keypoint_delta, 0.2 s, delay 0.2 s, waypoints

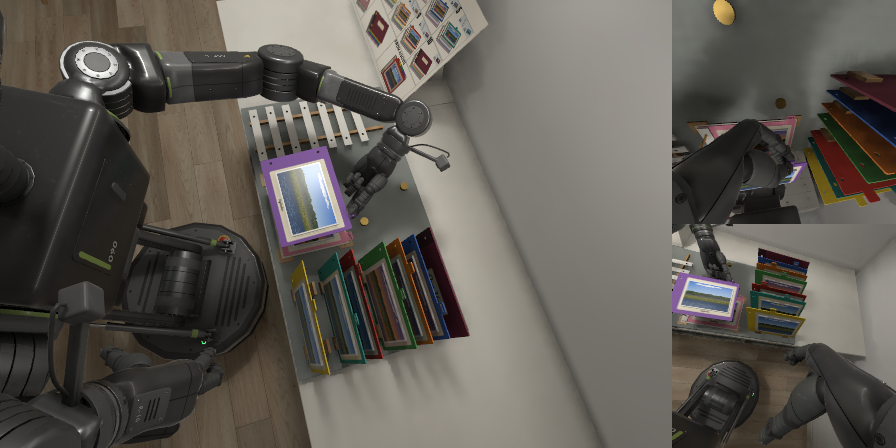R -176 488 -20, -41 88 25, 89 44 -9, 96, tips 15 -12 123, 23 106 124, 6 106 125, -10 40 66, -22 39 60. L 99 679 263, -58 3 -81, 10 -99 -11, 0, tips 15 -42 124, 23 -53 125, 7 -55 125, -10 -43 55, -22 -42 51. Base. Camera 1592, 9 94 32, 100 -9 0

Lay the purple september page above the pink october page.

R500500500500501498500500499t500500500m500500500r500500501l501500500 L500504499500499501499499501t503483494i499506498m499510495r500501501l501500500 B500500500
